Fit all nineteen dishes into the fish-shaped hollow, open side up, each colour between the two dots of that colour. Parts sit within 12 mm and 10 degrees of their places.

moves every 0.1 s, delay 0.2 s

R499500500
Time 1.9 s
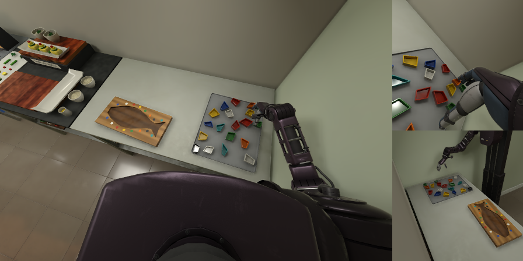C565 R571644341500600500510500599080t513490603i518589604m503590605r489590602l476588586e581609253

hold
Ri501500500r500491501l500498501
Rm501500500r500464495l502480506
Ri502500500m502500500r502447473l505455497
Rr502458456l506449473
Rr502481463l503469461
Rl502491469
Rl500500489
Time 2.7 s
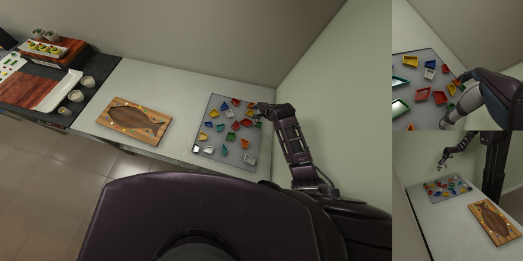C565 R571644341500600500510500599080t513490603i520589604m505590605r491534568l482535572e581609253

Rr500501496l501500496
Rr500500498 B501504504
B504513514
Rr500500499 B509527527
R494499502 B513540539
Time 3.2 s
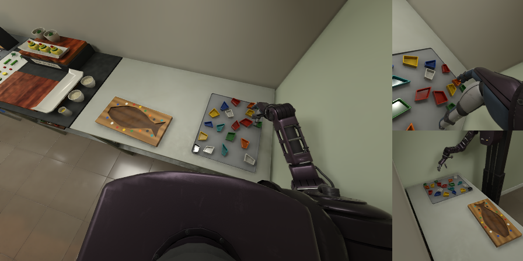C565 R570644341500600500510500599080t513489603i520589604m505590605r492533556l482532551e579609254

B515550549
B516556556
B517560560
B517558559
B516556557
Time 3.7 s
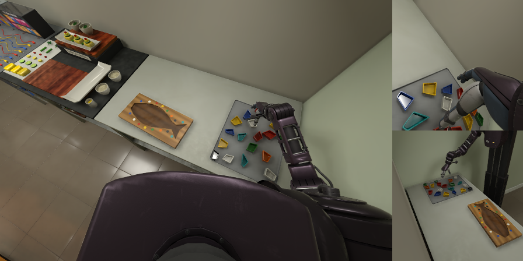C565 R570644341500600500510500599080t513489603i520589604m505590605r492533556l482532551e578609255

B514548549
B512539539
B508527528
B504514514
hold
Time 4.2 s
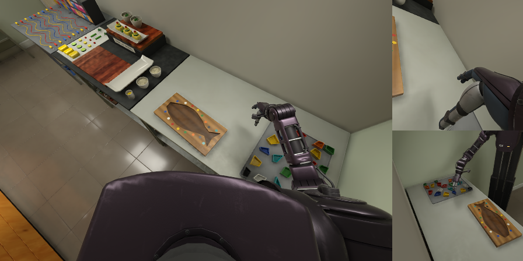C565 R571644340500600499510500599080t513489603i520589604m505590605r492533556l482532551e582609252

hold
hold
hold
hold
hold
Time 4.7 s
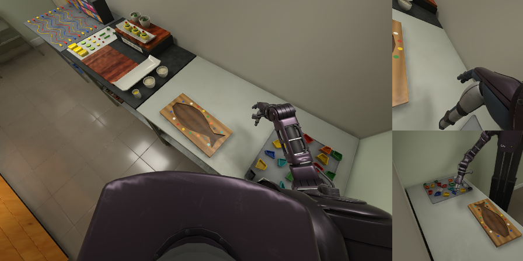C565 R570644341500600500510500599080t513489603i520589604m505590605r492533556l482532551e581609253

hold
hold
hold
hold
hold
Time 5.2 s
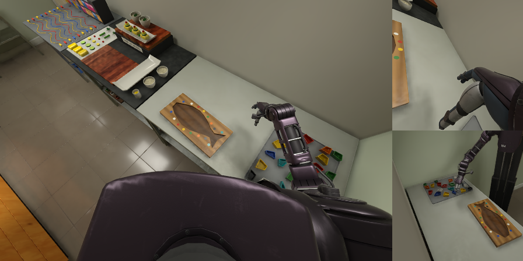C565 R571644341500600500510500599080t513489603i520589604m505590605r492533556l482532551e581609253

hold
R499499500
Re501502500
hold
Re503505501
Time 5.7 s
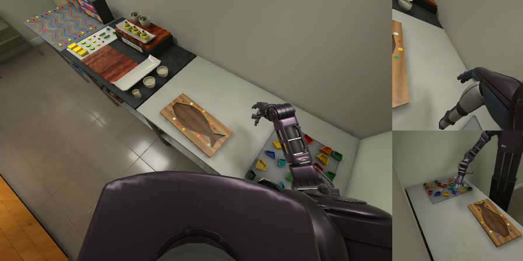C565 R571643341500600500510500599080t513489603i520589604m505590605r492533556l482532551e582609253

Re503507502
Re504509502
Re504508502
Re504509502
Re504510503
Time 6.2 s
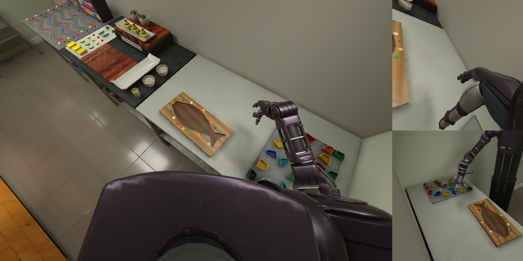C565 R571639341500600500510500599080t513489603i520589604m505590605r492533556l482532551e583608253

Re504511504
R499499500e504512504
Re505513505
Re506513505
Re509511506
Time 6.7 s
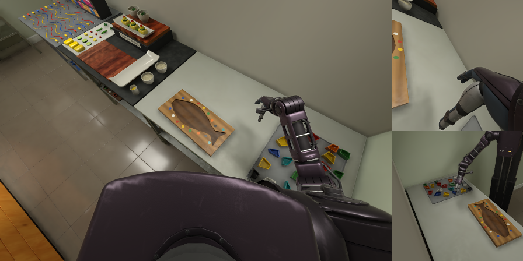C565 R571632341500600500510500599080t513489603i520589604m505590605r492533556l482532551e585607255

R499499500e514506506
Re520499506
Re523494506
Re523493506
Re521494506
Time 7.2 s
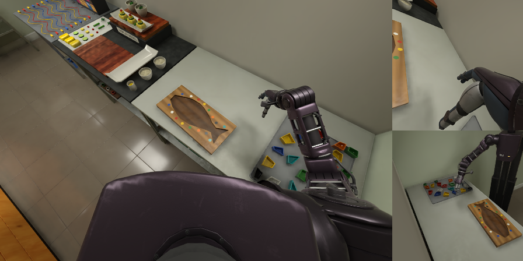C565 R571621341500600500510500599080t513489603i520589604m505590605r492533556l482532551e592598259

R498499500e519494506
Re517494506
Re515494505
Re513495504
Re511495504
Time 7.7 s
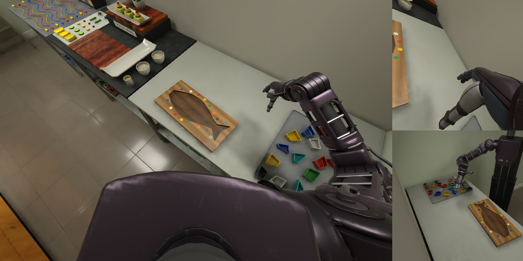C565 R570610341500600500511500599080t513489603i520589604m505590605r492533556l482532551e601584262

Re510497503
Re509497503
Re508498503
Re507499503
Re506499502
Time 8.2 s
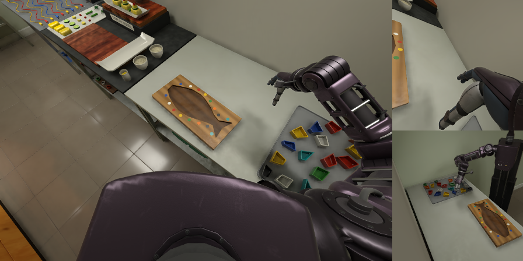C565 R570599341500600500511500599080t513489603i520589604m505590605r492533556l482532551e606571264

Re505499501
Re504499501
Re504500501
R499500499e503501501
Re503502500
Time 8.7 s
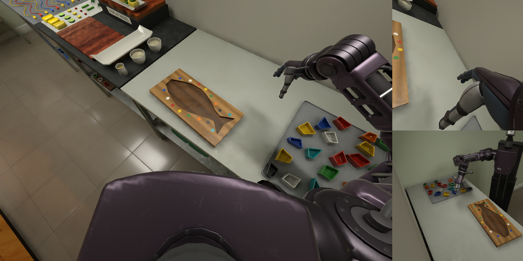C565 R570588341500600500511500599080t513489603i520589604m505590605r492533556l482532551e608561266

Re502503501
Re502504501
Re501504501
Re501503500
Re501502500
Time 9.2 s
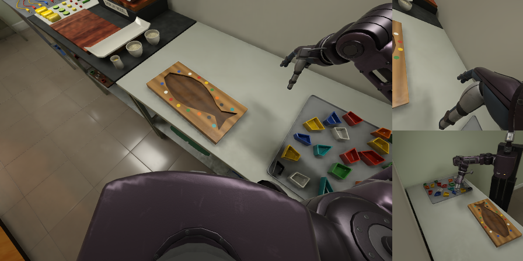C565 R570578341500600500510500599080t513489603i520589604m505590605r492533556l482532551e609551266

hold
hold
R499501500
hold
hold
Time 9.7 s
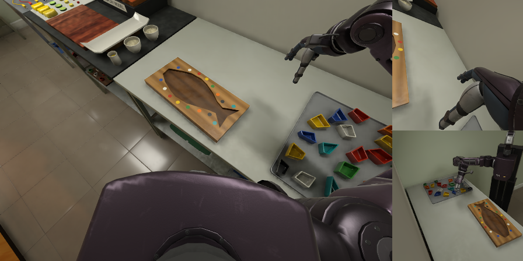C565 R571573341500600500511500599080t513489603i520589604m505590605r492533556l482532551e609547267

hold
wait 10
R508499498500502500500t500506501i500492501m500493500
R518499497500504500500t500512501i500485501m500488500
R529500496501506500500t500514501i500487500m500488500
R537500495501507500500t500512500i500489500m500488500
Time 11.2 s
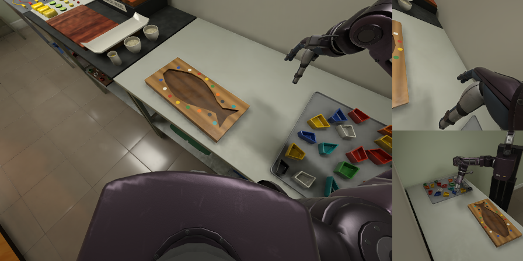C565 R573573341500600500512500599079t513493604i520583605m505585605r492533556l482532551e610547264

R546500494501509499500t500512500i500488500m500488500
R551499493500510499500t500513500i500488500m500488500
R554500493500511499500t500512500i500488500m500488500
R555500493501511500500t500511500i500488500m500488500
R554499493501511500500t500510500i500495500m500489500
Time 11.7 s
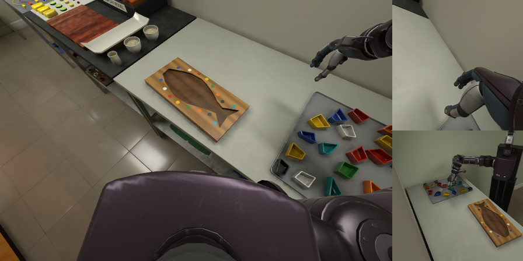C565 R595573338500600501526499596038t513513605i520563605m505566605r492533556l482532551e612547253

R554499493501511499500t500503500i500495500m500494500
R555500493501511499500t500504500m500496500
R555500493501511499500t500505499i500496499m500497499l500500499
R555499493500511499500t502519494i499490497m500490496r500501498l500500498
R554499493500511499500t500501500i500501500m501500500r500501500l500501500
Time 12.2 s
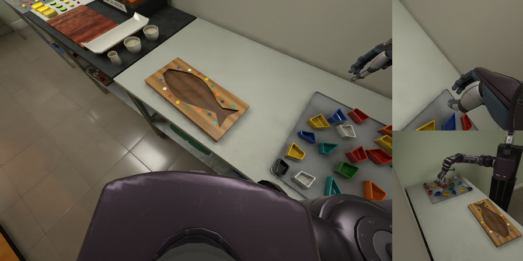C565 R623573335500600502544498590017t513524605i520553606m505553605r492533556l482532550e613547247

R554500493501511499500i500503501m500503501
R554502493501511498500r500500501l500500501
R551511494501511498500
R547522495500511499500
R540534496500511499500e499502512
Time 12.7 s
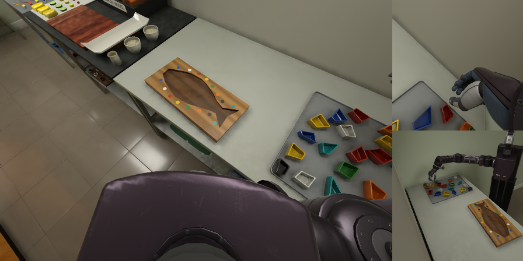C565 R651574331501600503560497580013t513527604i520552605m505552605r492534555l482533550e613547251

R531542497501511498500
R522544498501510498500
R515545498500509499500
R509540499500508499500
R503533500501507499500
